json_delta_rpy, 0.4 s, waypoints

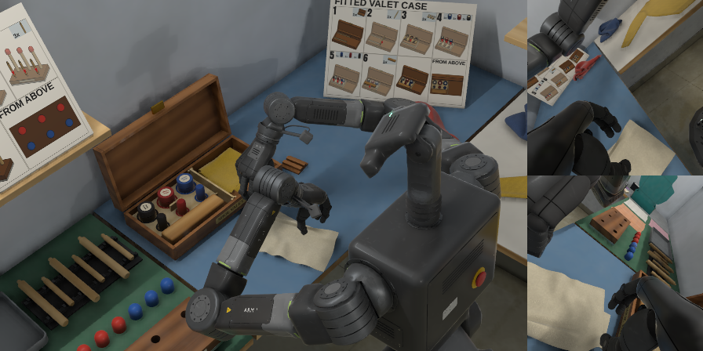R 521 -49 101, -1 0 -100, -2 100 0, 35, tips 15 21 124, 24 71 125, 6 72 125, -10 40 66, -21 39 59. L 344 -43 113, 0 0 -100, 4 100 0, 40, tips 15 -19 124, 23 -74 125, 6 -74 125, -10 -40 66, -22 -39 60. Base. Camera -484 926 1496, 51 -51 -69, -73 -68 -5

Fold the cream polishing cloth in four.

{"right": {"position": {"x": -13.4, "y": 56.1, "z": -9.3}, "rotation": {"roll": 0.4, "pitch": -0.4, "yaw": 10.2}, "grip": 0.25, "thumb": {"thumb_x": -0.2, "thumb_y": 5.7, "thumb_z": 0.0}, "index": {"index_x": 0.0, "index_y": -6.1, "index_z": 0.0}, "middle": {"middle_x": 0.0, "middle_y": -6.1, "middle_z": 0.0}, "ring": {"ring_x": 0.0, "ring_y": 0.5, "ring_z": -0.8}, "little": {"little_x": 0.2, "little_y": 0.5, "little_z": -0.5}}, "left": {"position": {"x": 0.1, "y": 0.2, "z": -0.1}, "thumb": {"thumb_x": -0.1, "thumb_y": 0.1, "thumb_z": 0.0}, "index": {"index_x": 0.6, "index_y": 0.4, "index_z": 0.3}, "middle": {"middle_x": -0.8, "middle_y": -0.4, "middle_z": 0.0}, "ring": {"ring_x": 0.0, "ring_y": 0.0, "ring_z": 0.2}, "little": {"little_x": 0.2, "little_y": 0.0, "little_z": 0.0}}, "base": {"forward": -0.1, "left": 0.0, "turn_left": 0.0}}
